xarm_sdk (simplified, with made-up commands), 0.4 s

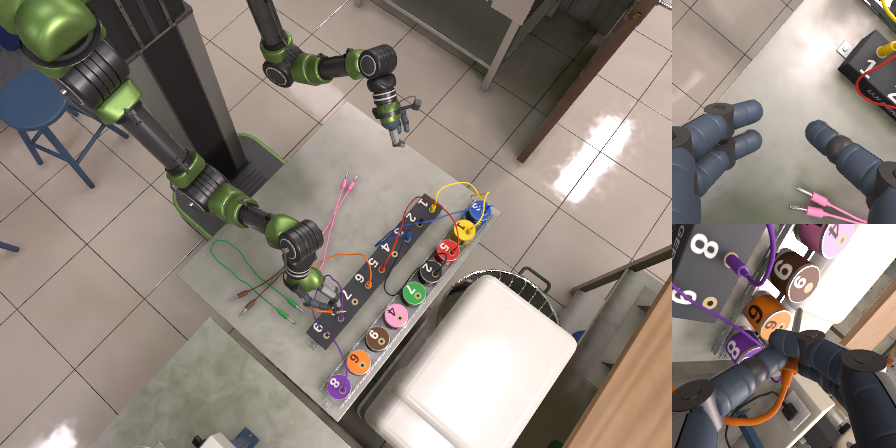R 718 -214 187, 70 1 -72, 55 63 55, 0, tips 0 -6 143, 12 -1 143, -12 15 147. L 555 281 183, 37 18 -91, 57 -82 7, 29, tips 0 24 145, 12 -23 147, -12 -22 146. Base. Camera 855 -362 1369, -21 26 -94, 76 65 1
right.set_servo_cartesian([717.7, -213.6, 186.7, 142.7, 25.5, 120.8])
right.set_gripper_position(0)
right.move_thumb(0.0, -6.0, 143.4)
right.move_index(11.5, -1.3, 142.9)
right.move_middle(-11.5, 14.7, 146.6)
left.set_servo_cartesian([554.9, 281.4, 183.5, 175.5, -24.1, 37.0])
left.set_gripper_position(197)
left.move_thumb(0.0, 23.7, 145.2)
left.move_index(11.5, -22.9, 146.7)
left.move_middle(-11.5, -22.4, 146.4)
base.move(0.0, 0.0, 0.0)

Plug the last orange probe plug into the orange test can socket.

right.set_servo_cartesian([815.9, -260.8, 195.9, 174.6, 39.3, 167.1])
right.move_thumb(0.0, 14.1, 131.4)
right.move_index(11.5, -10.0, 138.2)
right.move_middle(-11.5, -6.3, 137.6)
left.set_servo_cartesian([554.6, 281.3, 183.6, 175.5, -24.1, 37.0])
left.set_gripper_position(200)
left.move_thumb(0.0, 24.3, 145.2)
left.move_index(11.5, -23.2, 146.7)
left.move_middle(-11.5, -22.6, 146.5)
base.move(-0.1, -0.1, 0.0)
